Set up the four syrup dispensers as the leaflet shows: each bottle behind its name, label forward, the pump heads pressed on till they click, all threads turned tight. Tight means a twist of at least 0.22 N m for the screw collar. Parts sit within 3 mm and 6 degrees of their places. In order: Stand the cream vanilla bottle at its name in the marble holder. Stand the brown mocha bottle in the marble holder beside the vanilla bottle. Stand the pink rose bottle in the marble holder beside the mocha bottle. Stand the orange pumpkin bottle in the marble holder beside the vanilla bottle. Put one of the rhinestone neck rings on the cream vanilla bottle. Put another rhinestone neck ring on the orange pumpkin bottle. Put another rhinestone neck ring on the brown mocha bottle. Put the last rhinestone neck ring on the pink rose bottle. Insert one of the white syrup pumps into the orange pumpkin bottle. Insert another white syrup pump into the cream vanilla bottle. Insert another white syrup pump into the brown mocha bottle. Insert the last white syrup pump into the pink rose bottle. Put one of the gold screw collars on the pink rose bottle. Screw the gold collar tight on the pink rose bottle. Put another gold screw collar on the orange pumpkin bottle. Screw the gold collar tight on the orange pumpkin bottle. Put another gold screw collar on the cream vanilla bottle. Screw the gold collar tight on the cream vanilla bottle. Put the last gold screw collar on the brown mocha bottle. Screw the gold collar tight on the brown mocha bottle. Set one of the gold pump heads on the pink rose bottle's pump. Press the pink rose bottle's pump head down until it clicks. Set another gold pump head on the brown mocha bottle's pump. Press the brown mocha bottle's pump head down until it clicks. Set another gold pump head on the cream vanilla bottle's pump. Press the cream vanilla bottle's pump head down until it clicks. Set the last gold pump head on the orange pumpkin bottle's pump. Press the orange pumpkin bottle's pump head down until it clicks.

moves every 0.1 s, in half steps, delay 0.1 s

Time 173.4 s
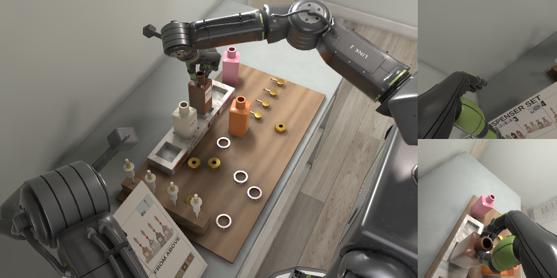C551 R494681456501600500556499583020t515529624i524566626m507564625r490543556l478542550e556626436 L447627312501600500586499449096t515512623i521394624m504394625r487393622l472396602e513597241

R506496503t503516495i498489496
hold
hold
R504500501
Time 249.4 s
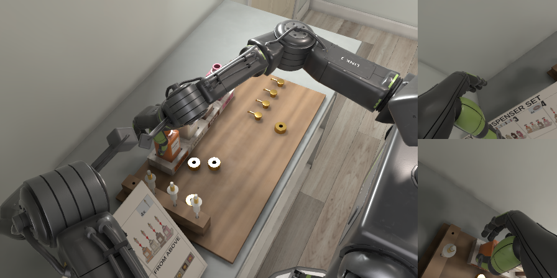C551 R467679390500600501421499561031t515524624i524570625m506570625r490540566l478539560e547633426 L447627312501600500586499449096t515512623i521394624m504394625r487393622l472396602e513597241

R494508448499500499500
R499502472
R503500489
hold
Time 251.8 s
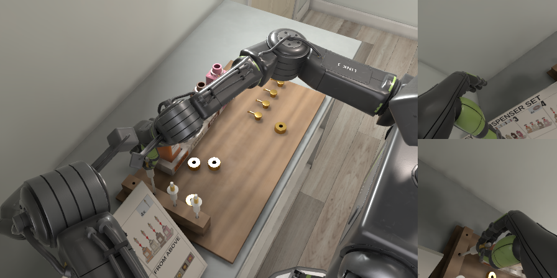C551 R465675380500600500421500561004t515536624i524554625m506555625r490540566l479539559e542632417 L447627312501600500586499449096t515512623i521394624m504394625r487393622l472396602e513597241

R557456582t501507498i499498499r500500497
R560456585t501507498i499496499m499495498r500500497l500500497
R560458585t501508498r500500497
R559458583t501510497i499495498m500494497r500500497l501501498
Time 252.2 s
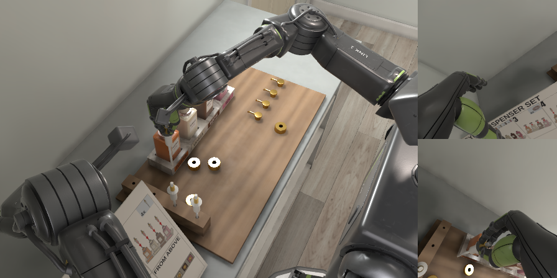C551 R478665398500600500421500561003t515537624i524555626m506555625r490540562l479539556e553627432 L447627313501600500586499449096t515512623i521394624m504394625r487393622l472396602e513597241

R559458580t501511497i499495498r500501497l501501498e569486558
R557460582t500508497i499496498m500496498l500501498e572486552
R553458586r500501498l500501498e572492546
R543462588r500501498e563498538
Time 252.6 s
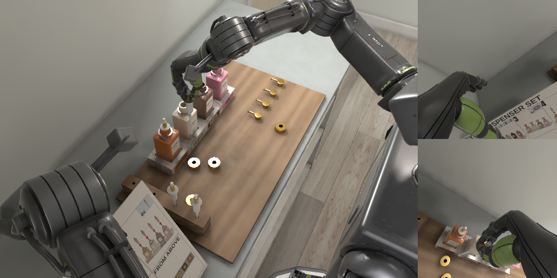C551 R490657416500600500421500561002t515537624i524555625m506555625r490541559l479540553e569624446 L447627312501600500586499449096t515512623i521394624m504394625r487393622l472396602e513597241

R502470582500500500500l500501499e529500516
R457482572e493500496
R445494550r500501499l500501499
R456498530t500509498m500495498
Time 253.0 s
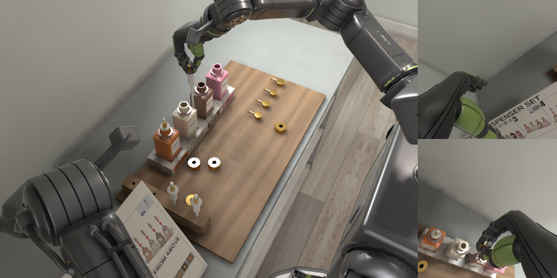C551 R487651434500600500421500561002t515537624i524555625m506555625r490541557l478541552e576624450 L447627313501600500586499449096t515512623i521394624m504394625r487393622l472396602e513597241

R476500513t500510497i499495499r499501499
Rt500509497i499496499
Rt500510497i499495498
Rm499494497
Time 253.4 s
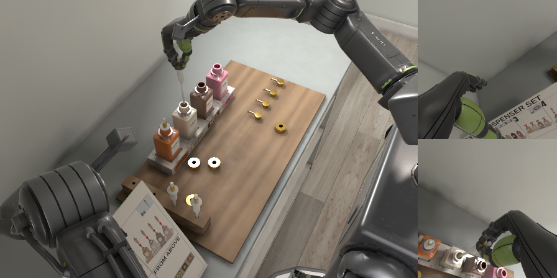C551 R483652436500600500421500561002t515538624i524555626m507555625r490542556l478542551e572624448 L447627312501600500586499449096t515512623i521394624m504394625r487393622l472396602e513597241

R503500500501500501500
R504512501506500503500
R506526503509500505500t500507498i499497499m500496498r500501500
R506546503507500504500
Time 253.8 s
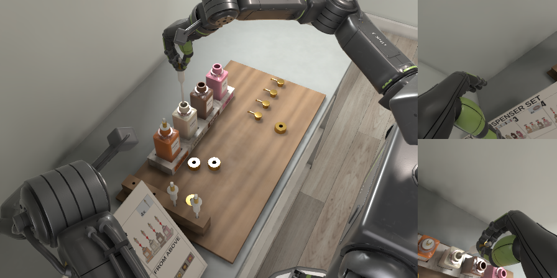C551 R483654436499600503421497561002t515538624i524555625m506555625r490542556l478542551e573624448 L447627313501600500586499449096t515512623i521394624m504394625r487393622l472396602e513597241

R504564501
R503570500
R503566500
R504554501e502520504
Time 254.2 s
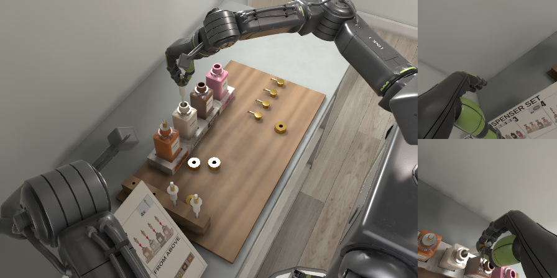C551 R483668437498600505421495561002t515537624i524555625m506555625r490543556l478542551e574631451 L447627313501600500586499449096t515512623i521394624m504394625r487393622l472396602e513597241

R504542501
R503538500
R503544500
R503544500
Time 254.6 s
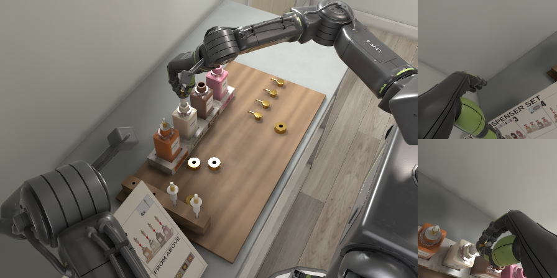C551 R483678437498600505421495561002t515537624i524555625m506555625r490543556l478542551e574636452 L447627313501600500586499449096t515512623i521394624m504394625r487393622l472396602e513597241

R503536500
R504520501
hold
hold
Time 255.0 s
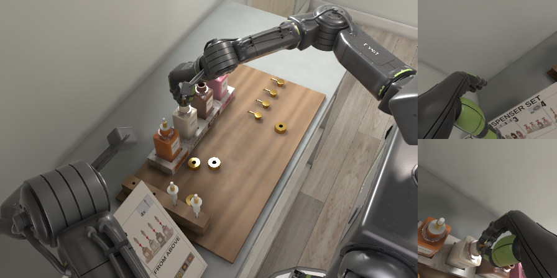C551 R483685437498600505421495561002t515537624i524555625m506555625r490543556l478542551e574640452 L447627313501600500586499449096t515512623i521394624m504394625r487393622l472396602e513597241

hold
Rt500505498i499497499
Rt500502500i500499500m500499500
Rt500499500i500501500m500501500
Rt500497500i500503500m500503500
Rt500495500i500505500m500505500
Rt500491500i500510500m500511500r500498503l501498502
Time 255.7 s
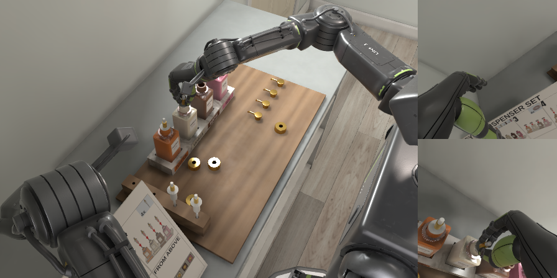C551 R483685437498600505421495561007t515535625i524557625m506557625r490543556l478542551e574640452 L447627313501600500586499449096t515512623i521394624m504394625r487393622l472396602e513597241

Rt500494500m500508500r500499503l500499503
Ri500505500r500498506l501498506
Ri500501500r500499505l500499504
Rr500500504l500500502
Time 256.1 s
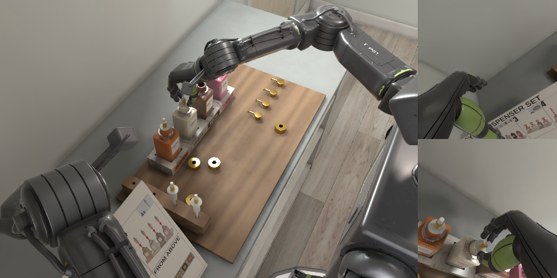C551 R483685437498600505421495561022t515528625i524566625m506566625r490541561l479540556e575640452 L447627313501600500586499449096t515512623i521394624m504394625r487393622l472396602e513597241

Rr500500502l500500502
Rr500500502l501499502
R501498501l501499502
Rr500500502
R503494500l500500501
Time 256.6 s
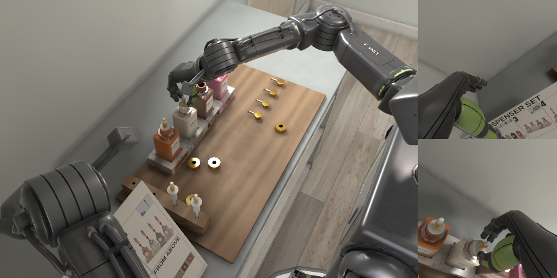C551 R483685437498600505421495561023t515528625i524566625m506566625r490541565l479539559e574640452 L447627313501600500586499449096t515512623i521394624m504394625r487393622l472396602e513597241

R503474500494500497500
R501450496491500497500
R501438476493500499500e486468489
R500440450496500499500t500496500i500504500m500504500e474464481
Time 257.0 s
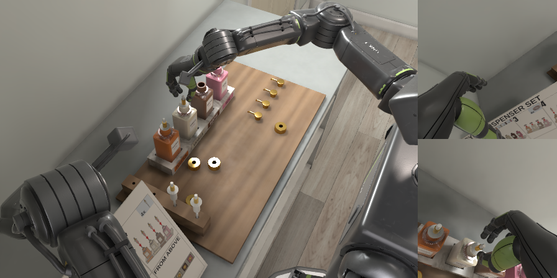C551 R483678436499600501421498561023t515528625i524566625m506566625r490541566l479539560e574638452 L447627313501600500586499449096t515512623i521394624m504394625r487393622l472396602e513597241

R498468421e465476475
R496500400
R494514395
R496516394
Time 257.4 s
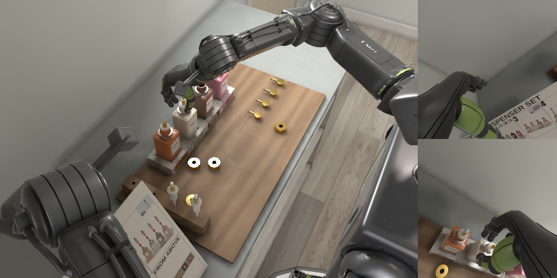C551 R482674417499600500421499561030t515524625i524570625m506569625r490541566l479539560e567632447 L447627312501600500586499449096t515512623i521394624m504394625r487393622l472396602e513597241

R496514394
R496514394e442494442
R496514394
R497512395
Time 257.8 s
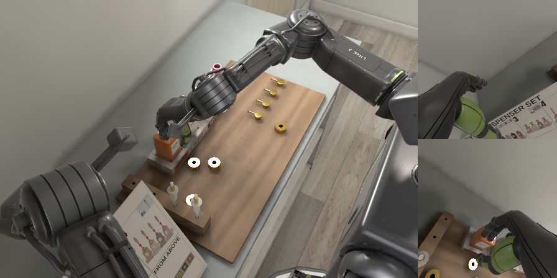C551 R480677393499600500421499561031t515524625i524570625m506570625r490541566l479539560e555632436 L447627313501600500586499449096t515512623i521394624m504394625r487393622l472396602e513597241

R497512404
R498510421
R500506448500500500500
R501502473
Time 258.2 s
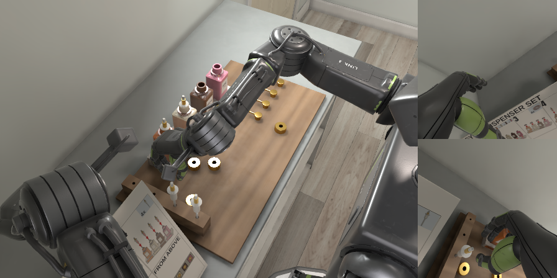C551 R479680373499600500421499561031t515524625i524570625m506570625r490541566l479539560e545633423 L447627312501600500586499449096t515512623i521394624m504394625r487393622l472396602e513597241

R503500491
hold
hold
hold
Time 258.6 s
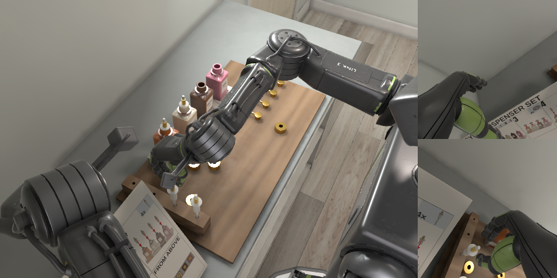C551 R479680371499600500421499561031t515524625i524570625m506570625r490541566l479539560e543634420 L447627313501600500586499449096t515512623i521394624m504394625r487393622l472396602e513597241

hold
hold
R501498499
hold
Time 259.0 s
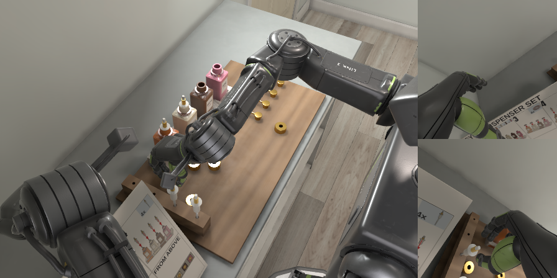C551 R479680371499600500421499561031t515524625i524570625m506570625r490541566l479539560e543634420 L447627312501600500586499449096t515512623i521394624m504394625r487393622l472396602e513597241

hold
hold
R503516500t500504500i500499500m500499500
R504534498t501508498i499497499m500497499r500500499l500500499
R503540497t500503500i500499500m500499500r500499500l501500500e496518496
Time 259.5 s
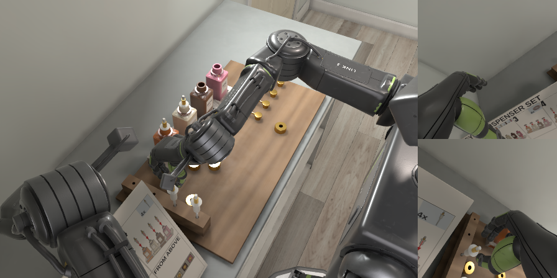C551 R478682371499600500421499561030t515525625i524570625m506569625r490541566l479539560e543635419 L447627313501600500586499449096t515512623i521394624m504394625r487393622l472396602e513597241

R503534497t500505499i500498500m500498500r500500499l500500499e497516497
R503520500500500500500t499501501i500497501m500496501r500500501l500500501e499512499
Rt500503500i500495500e500504500
Rt500502501i500495500m500495500
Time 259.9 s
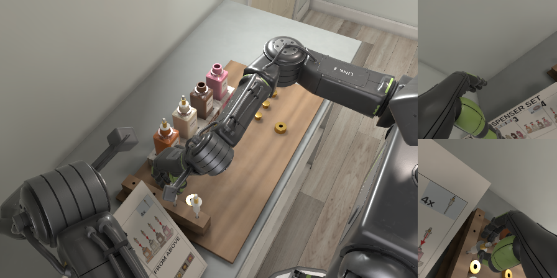C551 R478689370500600500421500561021t515531624i524567625m506566625r490540566l478539559e542638419 L447627313501600500586499449096t515512623i521394624m504394625r487393622l472396602e513597241

Rt500504500i500494500m500494500l501500500
Rt500504500i500495500m500494500r500500499
Rt500505500i500494500m500494500
Rt500504500i500494500m500494500
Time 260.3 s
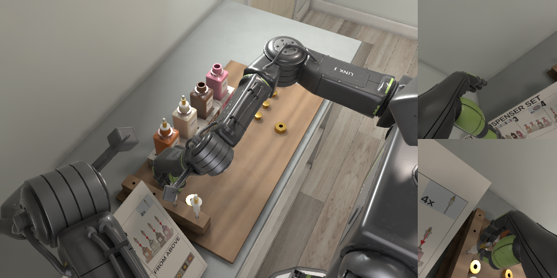C551 R478689370500600500421500561010t515534624i524560626m506559626r490540567l479539560e542638419 L447627313501600500586499449096t515512623i521394624m504394625r487393622l472396602e513597241

R503494500t500505500i500494500m500494500
R503476500t500499500i500494500m500499499
R503454500t500506498i499498499m500497498l500500499
R503436500t500511496i499498498m500495497r500500497l500500498
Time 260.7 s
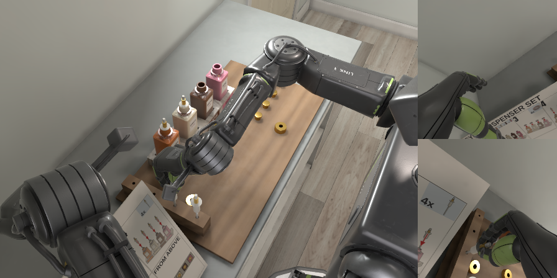C551 R478688370500600500421500561004t515535625i524554626m506556627r490540566l479539560e542637419 L447627313501600500586499449096t515512623i521394624m504394625r487393622l472396602e513597241

R504424504l501500497
R508416518t501509497r500500497e511454505
R510414539i499497498r500500497l501501497e520452519
R515432566t500507498r500500497e532468542
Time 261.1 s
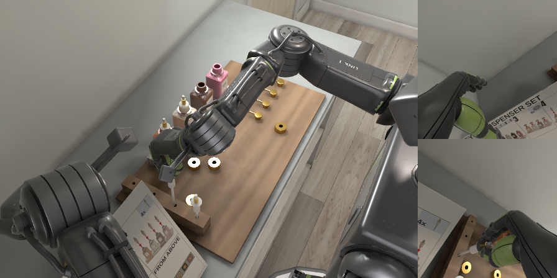C551 R479672372500600500421500561002t516538624i524554625m507556626r490540563l479539557e544629420 L447627312501600500586499449096t515512623i521394624m504394625r487393622l472396602e513597241

R519456590e544488561
R523472601r500500497l500500498e550494564
R521474603
R521474603
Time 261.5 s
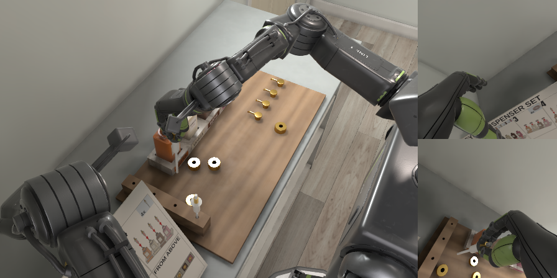C551 R482661390500600500421500561002t516537624i524554625m507556626r490540560l479540554e553625432 L447627313501600500586499449096t515512623i521394624m504394625r487393622l472396602e513597241

R521476603r500501498l500501499
R523476601
R523476601
R521476603r500501499l500501499e552500535
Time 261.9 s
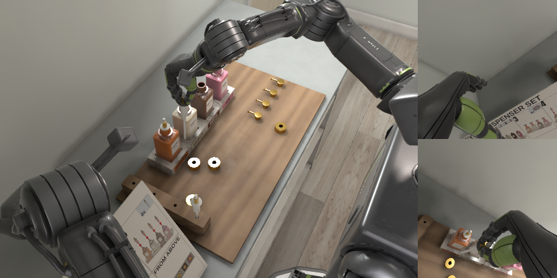C551 R486656413500600500421500561002t516537624i524554625m507556626r490541558l479540552e566625444 L447627313501600500586499449096t515512623i521394624m504394625r487393622l472396602e513597241

R521476603e555498532
R521476603t499508497m499494497r499501499
R521476603
R523476601t499509497r500501499
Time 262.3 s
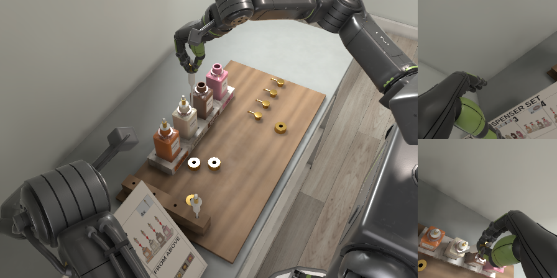C551 R490651435500600500421500561002t516538624i524554625m506556626r490542557l478541552e577626451 L447627313501600500586499449096t515512623i521394624m504394625r487393622l472396602e513597241

R520480596t499510497i499496499m500494497
R514504563t499511497m500493497
R508526529
R505520510t499509497m500494497l500500499
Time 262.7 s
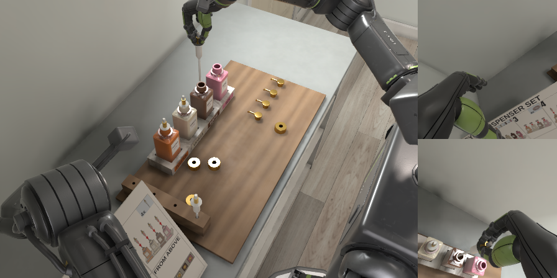C551 R494649455500600500421500561002t516538624i523554625m506556626r490543556l478541551e584628455 L447627313501600500586499449096t515512623i521394624m504394625r487393622l472396602e513597241

Rt499507498i500497499
hold
hold
R506512497507500501500i499498499l500500501
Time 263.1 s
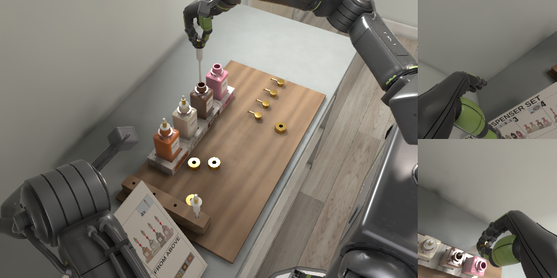C551 R494651456500600500421500561002t515538625i524554625m507556626r490543556l478541551e585629455 L447627313501600500586499449096t515512623i521394624m504394625r487393622l472396602e513597241

R507530496513500501500e507506504
R506550497e510518507
R503564500e507526507
R503570500
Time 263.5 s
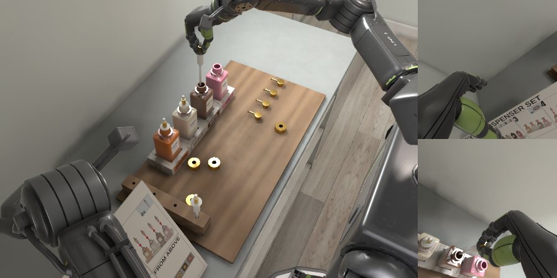C551 R495658456500600506421496561002t515537625i524554625m507556626r490543556l478541551e587631456 L447627313501600500586499449096t515512623i521394624m504394625r487393622l472396602e513597241

R503564500
R503550500
R503540500
R501540499
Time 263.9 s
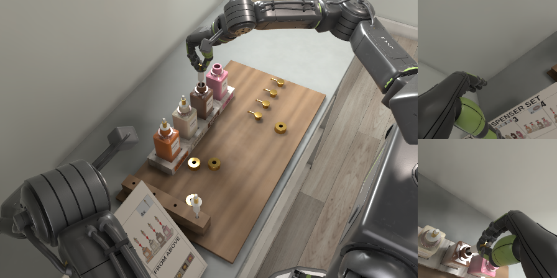C551 R495672456500600506421496561002t515537625i524554625m507556626r490543556l478541551e588637458 L447627313501600500586499449096t515512623i521394624m504394625r487393622l472396602e513597241

R503544500
R503542500
R503534500
R503520500
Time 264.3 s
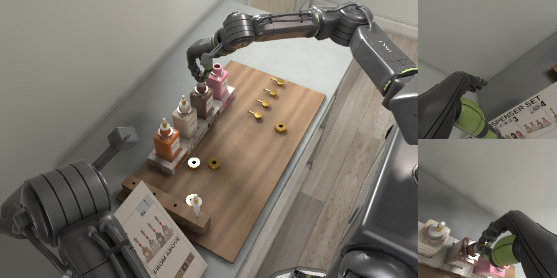C551 R495682456500600506421496561002t515537625i524554625m507556626r490543556l478541551e589642458 L447627313501600500586499449096t515512623i521394624m504394625r487393622l472396602e513597241

hold
hold
hold
Rt500504499i500499500m500497499
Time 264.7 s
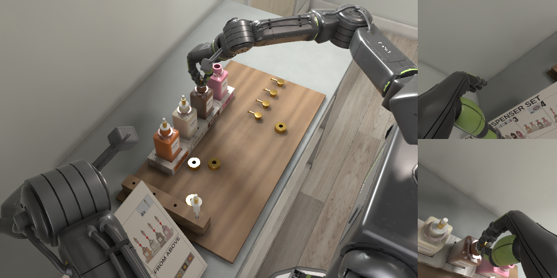C551 R495685456500600506421496561002t515537625i524554625m507556626r490543556l478541551e589643458 L447627313501600500586499449096t515512623i521394624m504394625r487393622l472396602e513597241

Rt500501500i500499500m500499500
Rt500498500i500502500m500502500
Rt500496500i500504500m500504500
Rt500490499i500511500m500510499r500499502l500500501
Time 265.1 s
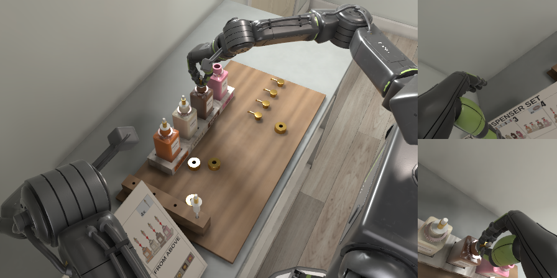C551 R495685456500600506421496561005t516536625i524555626m507557626r490543556l478541551e589643458 L447627313501600500586499449096t515512623i521394624m504394625r487393622l472396602e513597241

Ri500510500r500497503l501499504
Rt499495500i500506500m500505500r500498506l501499503
Rt499499500r500499504l501498505
hold
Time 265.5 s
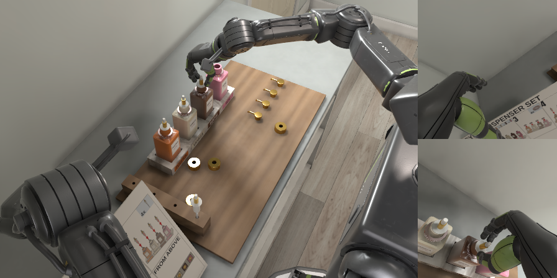C551 R495685456500600506421496561023t515527624i524565625m507566625r490540559l478540554e589643458 L447627313501600500586499449096t515512623i521394624m504394625r487393622l472396602e513597241

Rt500501500r500500502l500499504
Rr500500502l500500502
Rr500500502
R503486500497500500500r500500502l501500501
